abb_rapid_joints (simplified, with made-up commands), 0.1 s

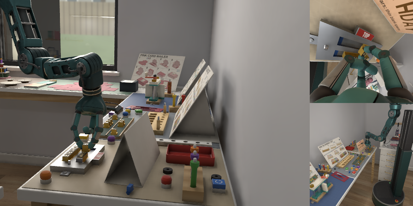R joints 49 17 82 15 -104 67, 334 -330 53, -15 -39 -91, -36 -84 42, 25, tips 0 30 107, 14 8 155, -15 9 155. Torso joints 831. Base. Camera 282 -1251 372, 27 94 -20, 96 -27 4
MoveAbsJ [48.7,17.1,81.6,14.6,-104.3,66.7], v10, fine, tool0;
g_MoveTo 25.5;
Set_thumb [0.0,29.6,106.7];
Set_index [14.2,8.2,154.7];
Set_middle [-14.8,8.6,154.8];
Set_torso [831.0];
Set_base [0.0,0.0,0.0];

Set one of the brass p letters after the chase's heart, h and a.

MoveAbsJ [48.5,17.5,79.5,14.1,-103.0,66.6], v100, fine, tool0;
g_MoveTo 10.5;
Set_thumb [0.0,29.7,106.1];
Set_index [-0.8,-0.8,146.7];
Set_middle [-0.1,-0.3,147.0];
